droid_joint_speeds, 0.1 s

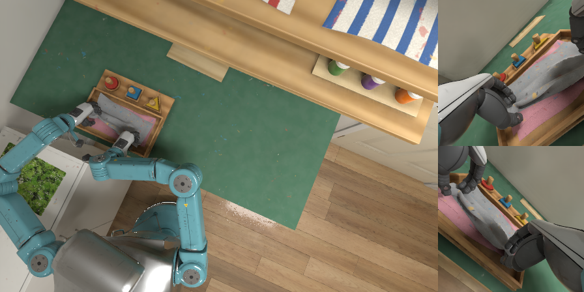R joints 124 -1 -96 92 72 -98 111, 540 50 903, 0 0 -100, 94 -35 0, 16, tips 15 31 125, 21 62 125, 4 62 125. L joints 108 48 -79 98 73 -69 31, 636 207 906, 0 1 -100, -94 35 0, 30, tips 15 -24 124, 21 -69 125, 4 -70 125. Torso joints 141. Base. Camera 437 -305 1932, 11 0 -99, 6 -100 0

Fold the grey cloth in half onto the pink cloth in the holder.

[0.13, 0.00, 0.16, -0.04, 0.12, -0.14, -0.09, 0.83, 0.000, 0.000, 0.000, 0.000, 0.000, 0.000, 0.000, 0.000, 0.000, 0.14, 0.01, 0.09, 0.03, 0.12, -0.18, -0.02, 0.69, 0.000, 0.000, 0.000, 0.000, 0.000, 0.000, 0.000, 0.000, 0.000, 0.002, 0.000, 0.000, 0.00]
